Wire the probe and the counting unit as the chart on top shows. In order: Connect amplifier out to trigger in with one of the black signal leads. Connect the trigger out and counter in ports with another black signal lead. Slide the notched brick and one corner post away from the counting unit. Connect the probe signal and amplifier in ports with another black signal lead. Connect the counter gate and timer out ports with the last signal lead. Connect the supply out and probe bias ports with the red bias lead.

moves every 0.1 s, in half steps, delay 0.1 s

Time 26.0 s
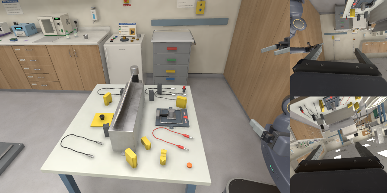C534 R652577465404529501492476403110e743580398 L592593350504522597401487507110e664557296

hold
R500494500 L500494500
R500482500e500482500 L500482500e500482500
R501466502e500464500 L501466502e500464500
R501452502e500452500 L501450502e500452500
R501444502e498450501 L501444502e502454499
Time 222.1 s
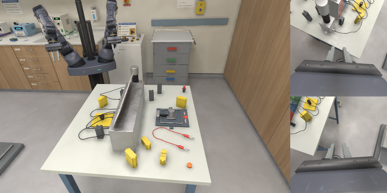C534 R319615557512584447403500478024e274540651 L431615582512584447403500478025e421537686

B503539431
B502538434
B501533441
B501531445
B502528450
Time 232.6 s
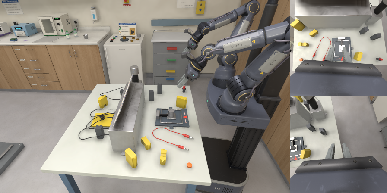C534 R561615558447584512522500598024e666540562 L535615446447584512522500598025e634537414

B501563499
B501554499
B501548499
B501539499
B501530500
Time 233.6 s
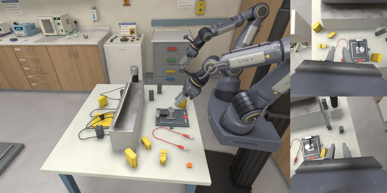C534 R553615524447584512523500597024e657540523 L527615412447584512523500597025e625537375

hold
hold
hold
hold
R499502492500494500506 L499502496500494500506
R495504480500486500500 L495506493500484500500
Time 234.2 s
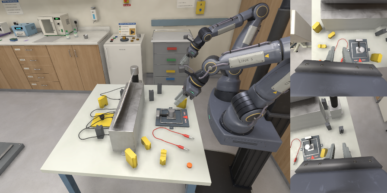C534 R553615523447584512522500597024e657540523 L527615412447584512522500598025e625537375

R493508468500474500500 L494510489500474500500
R492512458501468497500 L491512486502466499500
R490514453501464497500 L490512484501462497500
R489514451502462499500 L490512484499464498500
R490514448500460500500 L492514484500462500500
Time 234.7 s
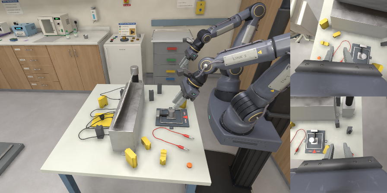C534 R550618514446584499497499600030e654539526 L525617408447584498496499600031e621535378

R492514446499458498500 L492514484502460499500
R490512448499460498500 L492516484502460499500
R491512450500460500500 L492516484501460497500
R491514450500460500500 L492514484499460498500
R492512452502462499500 L492514484500460500500
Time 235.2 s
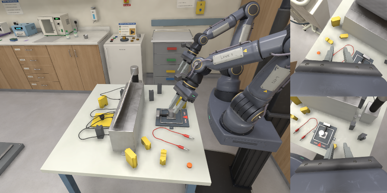C534 R548621501451585480462499592030e646538528 L523622404451585481462499592031e609534377

R494512451501462497500 L494514483500460500500
R495514451501462497500 L494514483502460499500
R493514450499460498500 L495514485502460499500
R493514450500458500500 L495514487501462497500
R495514449500458500500 L497514486499462498500
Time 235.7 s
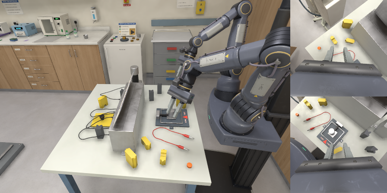C534 R545625488462586466433500574030e635536527 L521625400462586466432499574031e591538369

R495514451500460500500 L497514486499460498500
R496512453500462500500 L495514487500460500500
R497512455501462497500 L495514487502462499500
R497512455501462497500 L497514486502460499500
R496512453500460500500 L497514486502460499500e454524495
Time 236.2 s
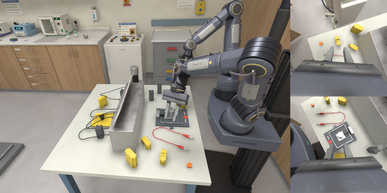C534 R544629476477587456411500546030e621535524 L519629397477587456411500546031e576544367

R494512453501460502500 L496514489500460500500
R496514453501460502500 L498514488501460502500
R497514455502460499500 L496514489501460502500
R496512457502462499500 L496514489503462501500
R497508473500476500500 L500508494502476499500
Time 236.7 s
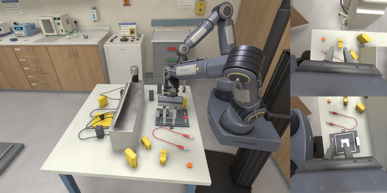C534 R542632464494587451401500512030e605537521 L517633394494587451401499512031e566549367

L501502497
R504498501
hold
hold
hold
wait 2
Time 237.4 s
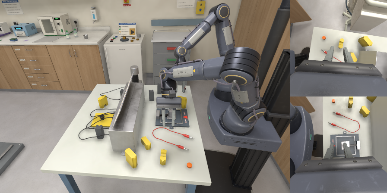C534 R542633462497587451400500505030e601538520 L517634393497587451400499504031e564550367

hold
R501504485501486502500 L501504497500486500500
R498510469503470501500 L500510494500472500500
R496514457503462501500 L497514491503464501500
R495514455502460499500 L496514489503460501500
R497514455500460500500 L496514489503458501500e475522496
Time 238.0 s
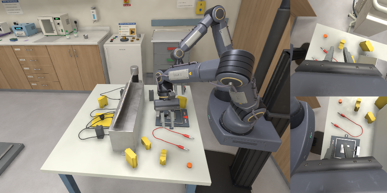C534 R540636454508588453402499482030e591541516 L516637391508588453402499482031e560552367

R495514455501460502500 L497514491500458500500e475524494
R496512457501460502500 L497514492500462500500
R496512457503460501500 L495514493503462501500
R497514461503462501500 L495514493503460501500
R497512461502464499500e458526458 L495514493503460501500
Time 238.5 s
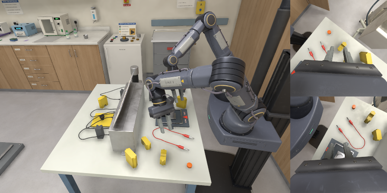C534 R539639444522588459413499451030e580546510 L515641389522589459413499451031e556556366

R494512460500462500500 L495512493500462500500
R494514460501462502500 L497512492500464500500
R494514460501460502500 L503520490500466500500e492504503
R494514460503460501500 L511526488503472501500e501490515
R497520461501464502500 L517528483501482502500e507486514
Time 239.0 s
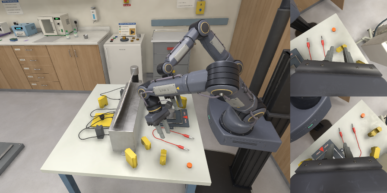C534 R537643433535589470435500424030e570554499 L514645387534589469433500426031e553559366

R503528465500468500500 L520524484501492502500e506490506
R510542475500480500500 L516514490500498500500e502498499
R518554479500490500500 L508504497
R519552489
R517540494
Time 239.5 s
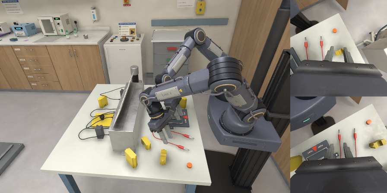C534 R538653425540589478451501413030e562563489 L517650384536589472438500422031e554557368

R512522498
hold
hold
R501498502
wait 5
L503498503
hold
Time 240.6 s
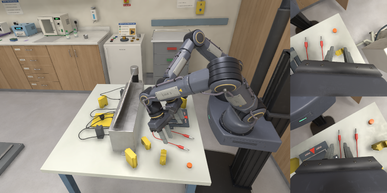C534 R540657425540589478451500413030e561564488 L517650384536589472438500422031e554557368

hold
hold
R508512497
R513530493
R521552488
R526566484
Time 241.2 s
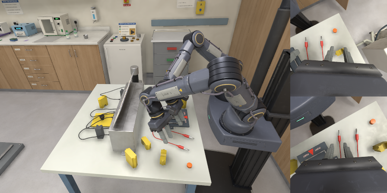C534 R542663423540589478451500413030e560567487 L517650384536589472438500422031e554557368

R530572483
R528568484
R521554488501502502500
R514540493
R509530497
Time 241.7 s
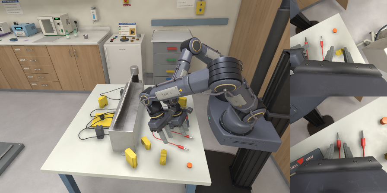C534 R547678420540589478450500413030e556573482 L517650384536589472438500422031e554557368

R508524497
R506518498
R506512500
R504506501
hold
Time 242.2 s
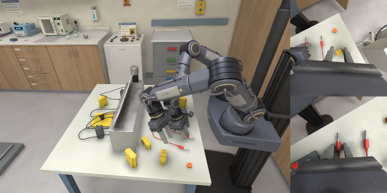C534 R548683419539589478450500413030e555576481 L517650384536589472438500422031e554557368

hold
R504504501500500500469
hold
hold
hold
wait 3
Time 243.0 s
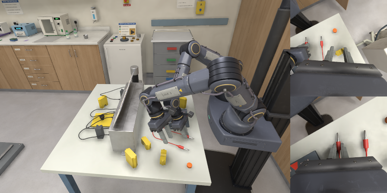C534 R548683419539589478450500413013e555576480 L517650384536589472438500422031e554557368

hold
R506502504
R506496504e503496497
R505480502e508486499
R503458501e512476504
R501436502e517464513
R501424502e522458515
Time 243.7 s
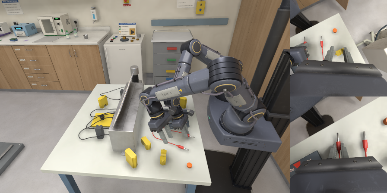C534 R548679419539589478450500413013e557573481 L517650384536589472438500422031e554557368

R499420509498500501500e523456524 L504500505
R493426522494500502500e522458539 L505500509e498496513
R484438544487500507500e519462561 L513504519e499486528
R472456565481500511500 L522510533e499478547
R465468582477500512500 L532514548e499472564
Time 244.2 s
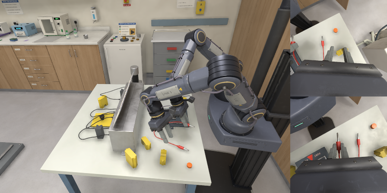C534 R546661423537589474450496414013e563562489 L518650386536589472438500422031e554555370

R461476588475500513500 L538518559e501470580
R466482573479498512500 L538518561e504474583
R477486555486500509500 L540520560e504478583
R488490532491500505500 L535518551e504486571
L526512538e502492554
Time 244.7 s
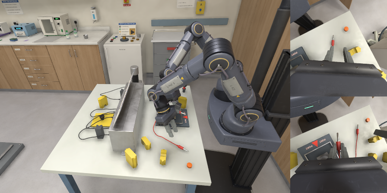C534 R538655442528586458452475416013e566559512 L526655399536589471438500422031e555548389

L514506523e502496531
R502500499 L508502510
hold
hold
hold
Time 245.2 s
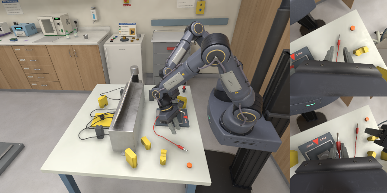C534 R537655443527586456452473417013e567559514 L530657405536589472438500422031e556547397

hold
L506512498e494502513
L511528494500502500500e490506525
L517550488e482514538
L519564483e476522547
L521572480e470528553
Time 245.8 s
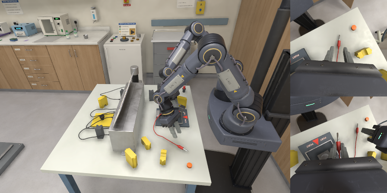C534 R537655443527586456452473417013e567559514 L532665403536589471437500422031e554548401

L519566483e469530551
L517554488e474528547
L512540492e482524538
L509530495e487522530
L507526495e486520522
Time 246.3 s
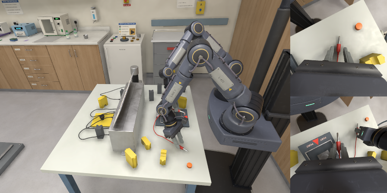C534 R537655443527586456452473417013e567559514 L536680399536589471437500422031e547556414

L505518496e490514519
L506512498e493510515
L504506499e497506510
hold
hold
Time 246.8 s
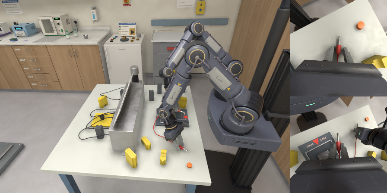C534 R537655443527586456452473417013e567559514 L536683399535589471437500422031e546558417

hold
L504504499500500500469
hold
R502498499
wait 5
L504500499
L504492499e505496507
